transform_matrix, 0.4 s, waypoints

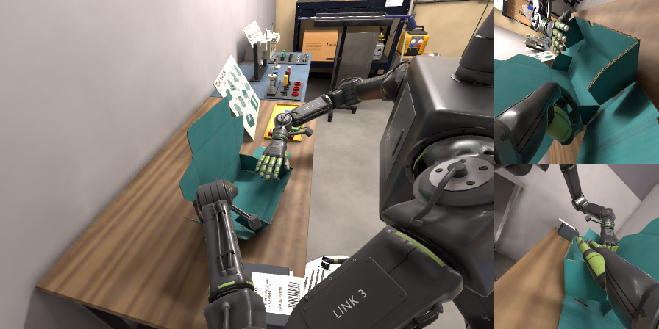R 371 -91 29, -11 50 -86, -4 86 51, 30, tips 56 104 74, 26 143 97, 4 154 102, -18 145 97, -40 123 85. L 483 118 54, 43 -1 -90, 0 100 0, 0, tips 17 -37 106, 19 -51 108, 6 -45 63, -10 -43 56, -22 -42 51. Base. Camera 204 490 592, 34 -70 -63, -92 -40 -5
right matrix: -0.993 -0.038 -0.114 0.371 -0.091 0.860 0.503 -0.091 0.079 0.509 -0.857 0.029; gripper: 0.030; thumb: 0.056 0.104 0.074; index: 0.026 0.143 0.097; middle: 0.004 0.154 0.102; ring: -0.018 0.145 0.097; little: -0.040 0.123 0.085
left matrix: -0.902 0.003 0.431 0.483 0.000 1.000 -0.005 0.118 -0.431 -0.004 -0.902 0.054; gripper: 0.000; thumb: 0.017 -0.037 0.106; index: 0.019 -0.051 0.108; middle: 0.006 -0.045 0.063; ring: -0.010 -0.043 0.056; little: -0.022 -0.042 0.051
base: 0.000 0.000 0.000

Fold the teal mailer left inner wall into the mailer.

right matrix: -0.993 -0.037 -0.116 0.386 -0.091 0.860 0.503 -0.088 0.081 0.509 -0.857 0.022; gripper: 0.029; thumb: 0.057 0.104 0.074; middle: 0.004 0.153 0.102; ring: -0.017 0.144 0.098
left matrix: -0.905 0.006 0.425 0.482 0.005 1.000 -0.005 0.118 -0.425 -0.002 -0.905 0.050; thumb: 0.021 -0.056 0.096; index: 0.024 -0.031 0.089; ring: -0.010 -0.042 0.056
